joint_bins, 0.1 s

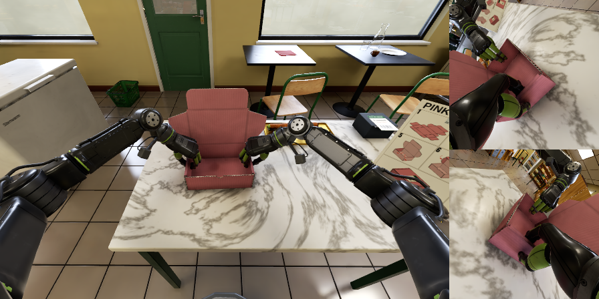R joints 62 31 -61 71 103 -66 -72, 553 -88 48, 15 19 -97, -7 98 18, 4, tips 16 39 121, 24 58 125, 6 59 124, -10 44 55, -22 42 50. L joints 67 36 -66 77 94 -72 -63, 542 141 51, 15 8 -99, 7 99 9, 5, tips 15 -40 124, 22 -61 124, 6 -58 125, -11 -43 56, -22 -42 50. Torso joints 375. Base. Camera 101 0 548, 73 1 -69, 1 -100 0

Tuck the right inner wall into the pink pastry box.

132 128 124 132 122 127 136 1 128 126 128 128 129 128 128 129 128 128 128 128 128 128 128 128 128 128 128 128 128 128 0 128 129 128 128 127 129 128 128 128 128 128 128 128 128 128 128 128 128 128
